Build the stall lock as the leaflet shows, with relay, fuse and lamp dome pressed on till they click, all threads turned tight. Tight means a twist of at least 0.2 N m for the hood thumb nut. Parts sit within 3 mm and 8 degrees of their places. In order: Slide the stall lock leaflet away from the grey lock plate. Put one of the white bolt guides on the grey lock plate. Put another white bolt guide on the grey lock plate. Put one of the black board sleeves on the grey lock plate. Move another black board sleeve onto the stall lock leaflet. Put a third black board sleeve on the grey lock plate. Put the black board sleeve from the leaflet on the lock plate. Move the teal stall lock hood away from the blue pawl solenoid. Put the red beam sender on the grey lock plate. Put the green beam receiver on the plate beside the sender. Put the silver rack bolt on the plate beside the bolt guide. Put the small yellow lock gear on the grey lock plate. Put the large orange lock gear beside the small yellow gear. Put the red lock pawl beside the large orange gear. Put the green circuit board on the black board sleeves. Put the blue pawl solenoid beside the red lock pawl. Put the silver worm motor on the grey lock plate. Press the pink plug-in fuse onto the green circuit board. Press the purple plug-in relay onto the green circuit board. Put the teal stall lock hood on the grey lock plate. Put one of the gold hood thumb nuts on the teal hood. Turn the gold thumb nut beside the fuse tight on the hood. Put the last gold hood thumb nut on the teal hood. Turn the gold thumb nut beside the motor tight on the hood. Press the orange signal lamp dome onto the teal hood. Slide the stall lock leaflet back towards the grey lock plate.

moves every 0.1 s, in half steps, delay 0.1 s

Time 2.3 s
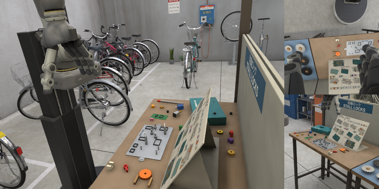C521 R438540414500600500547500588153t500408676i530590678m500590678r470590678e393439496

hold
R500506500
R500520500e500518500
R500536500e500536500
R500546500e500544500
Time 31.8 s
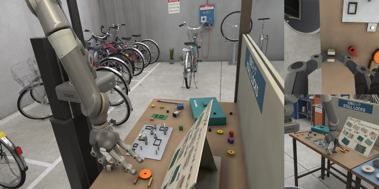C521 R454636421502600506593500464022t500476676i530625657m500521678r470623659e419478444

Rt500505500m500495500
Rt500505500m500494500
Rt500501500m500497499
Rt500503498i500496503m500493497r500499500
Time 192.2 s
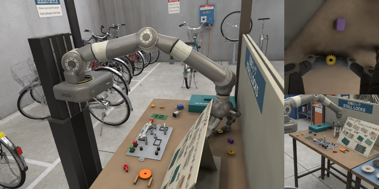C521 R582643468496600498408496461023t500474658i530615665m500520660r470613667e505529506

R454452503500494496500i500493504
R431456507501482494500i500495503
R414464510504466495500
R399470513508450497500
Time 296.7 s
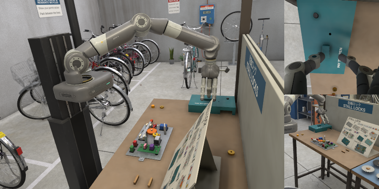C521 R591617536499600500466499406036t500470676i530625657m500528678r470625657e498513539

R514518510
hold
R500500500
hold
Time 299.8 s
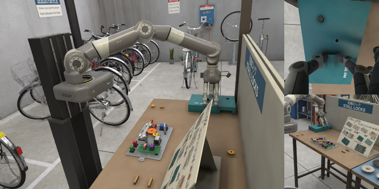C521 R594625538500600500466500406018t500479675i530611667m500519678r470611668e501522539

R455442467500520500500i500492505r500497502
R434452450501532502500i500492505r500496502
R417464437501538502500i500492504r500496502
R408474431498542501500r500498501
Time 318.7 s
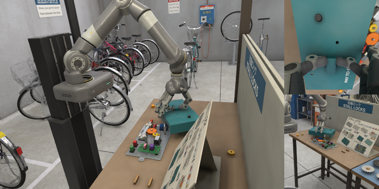C521 R535620495496600499402496481017t500479657i530598676m500519659r470598676e479483538

R498476501
R498470501
R499468498
R499472498
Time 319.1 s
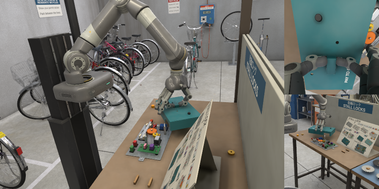C521 R535615495496600499402496481017t500479657i530598676m500519659r470598676e477481539

R500476500
R500480500499500498500
R500486500
hold
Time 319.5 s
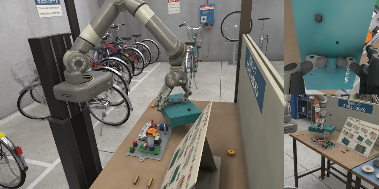C521 R535610495497600498402496481017t500479657i530598676m500519659r470598676e474478539

R500496500
hold
hold
R495496496502502499500
R490498492502504499500
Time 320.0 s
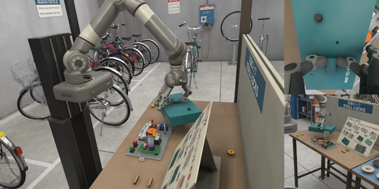C521 R535610495496600498402496481017t500479657i530598676m500519659r470598676e474478539

R481498486500508500500
R475496480500510500500
R467496474500514500500
R458498468500518500500
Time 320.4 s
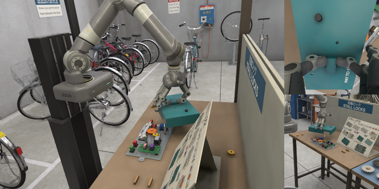C521 R531610492497600499401497486017t500479657i530598676m500519659r470598676e473477538

R452498462500520500500
R450496459500522500500
R446496457498522501500
R443498456498524501500
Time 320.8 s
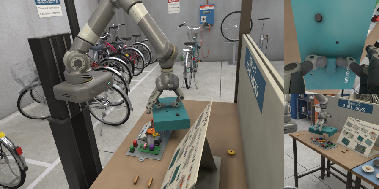C521 R521610484497600500400497501017t500479657i530598676m500519659r470598676e471474534

R444498458501524502500
R447496458501522502500
R452496459498520501500
R457498466498518501500
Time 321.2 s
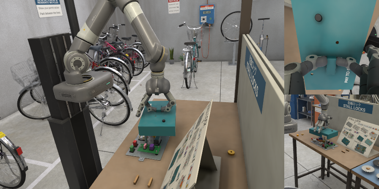C521 R509610474496600501402496519017t500479657i530598676m500519659r470598676e469471530

R463498472500516500500
R469496475500514500500
R476498482500510500500
R485500488498506501500
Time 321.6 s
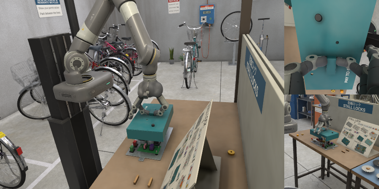C521 R501610468497600501405496531017t500479657i530598676m500519659r470598676e468470527

R491506494
R495512496500502500500
R496522498
R499532498
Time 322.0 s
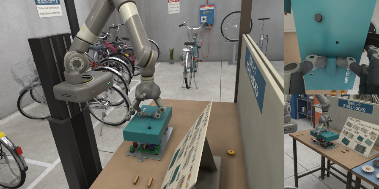C521 R498612466496600501406496534017t500479657i530598676m500519659r470598676e469471526

R500536500
R501534502
R498528501
R498518501
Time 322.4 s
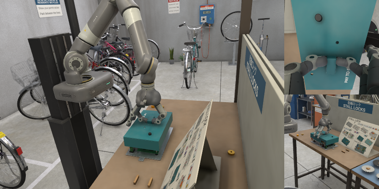C521 R498620466496600501406496534017t500479657i530598676m500519659r470598676e475475524

R500508500
R500502500
hold
hold
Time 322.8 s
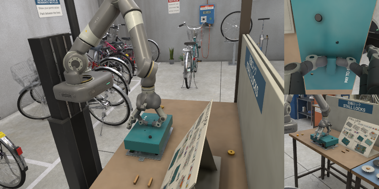C521 R498623466496600501406496534017t500479657i530598676m500519659r470598676e477477523

hold
R500500500
R499504498
R499506498
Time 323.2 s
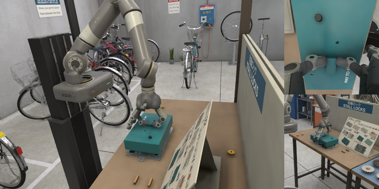C521 R498623466496600501406496534017t500479657i530598676m500519659r470598676e477477523

R500506500
R500506500
R500504500
R500504500
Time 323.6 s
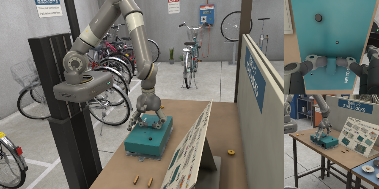C521 R498625466496600501406496534017t500479657i530598676m500519659r470598676e478478522

R498504501
R498506501
R500510500
R500512500
